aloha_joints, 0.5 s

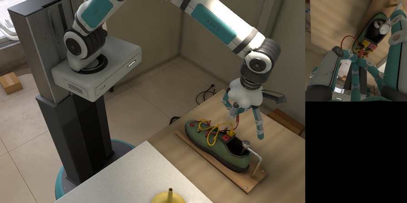R joints -3 32 85 9 68 134, 636 70 201, -10 14 -99, -70 -71 -3, 0, tips 0 -8 135, 102 -33 138, 5 6 136, -6 5 135, -102 -33 138. Torso joints 736. Base. Camera 730 -590 825, -39 61 -69, 84 54 0
[-0.055, 0.564, 1.481, 0.160, 1.190, 2.334, 0.00, 0.000, -0.008, 0.135, 0.102, -0.033, 0.138, 0.005, 0.006, 0.136, -0.006, 0.005, 0.135, -0.102, -0.033, 0.138, 0.736, 0.000, 0.000, 0.000]

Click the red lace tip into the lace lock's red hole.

[0.015, 0.592, 1.493, 0.227, 1.194, 2.506, 0.00, 0.000, -0.003, 0.131, 0.101, -0.033, 0.138, 0.001, 0.002, 0.132, -0.001, 0.002, 0.132, -0.101, -0.033, 0.138, 0.736, 0.000, 0.000, 0.000]
